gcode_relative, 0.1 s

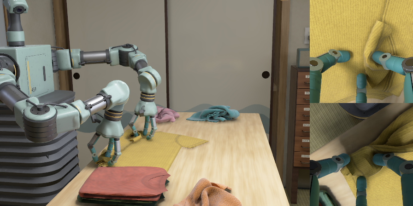R 432 -191 846, -24 1 -97, 84 50 -21, 43, tips 0 -30 147, 25 15 147, -25 15 146. L 502 112 846, -15 0 -99, -86 -49 13, 42, tips 0 29 146, 25 -14 146, -25 -15 146. Base. Camera 850 -1367 1290, -19 96 -20, 98 19 -3

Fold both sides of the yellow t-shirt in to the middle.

T1 G91 G1 X0.6 Y-0.2 Z0.2 A-0.1 B-1.1 C0.0 S42.3
T2 G91 G1 X0.6 Y-0.7 Z-0.3 A0.0 B-0.7 C-0.2 S42.6
